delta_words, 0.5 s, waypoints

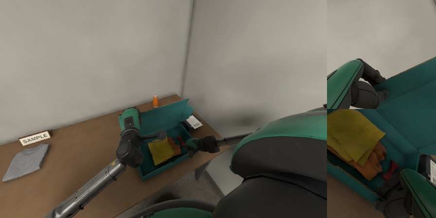R 165 641 319, 7 99 -12, -47 13 87, 0, tips 16 39 124, 22 52 125, 4 52 124, -12 51 122, -27 49 109. L -117 361 358, -2 69 73, 32 69 -65, 0, tips 16 -41 124, 23 -54 126, 5 -52 125, -10 -43 56, -22 -41 51. Base. Head -26 41. Camera 689, 0 66 75, 100 0 0

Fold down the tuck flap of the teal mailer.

R right 0 tipaway 0t501519493i499491497m501495498r500497498l500499500 L right 1 down 4 near 3 tipaway 9 tipleft 5t500469484i496517492m500515490r499500501l500500500 B500500500
